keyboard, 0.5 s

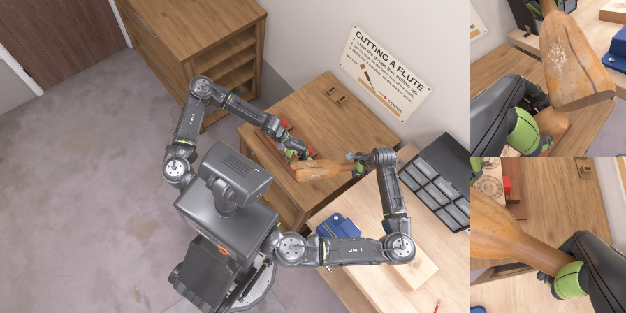R 445 1252 493, -7 93 -37, 7 37 93, 0, tips 13 50 118, 21 42 122, 3 45 123, -12 47 122, -27 48 108. L 225 1297 561, 4 91 -41, -99 -1 -12, 31, tips 0 -20 122, 20 -65 124, 4 -67 125, -13 -69 122, -27 -66 109. Base. Camera 2278, -2 91 42, 100 2 0

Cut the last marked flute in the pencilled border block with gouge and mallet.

R> d7 r42 s66 k3 q12 j5 index 1 0 0 L> r1 s3 x14 thumb 0 0 1 index 1 0 0 middle 0 -1 1 ring 0 -3 0 B 0 0 -0.1
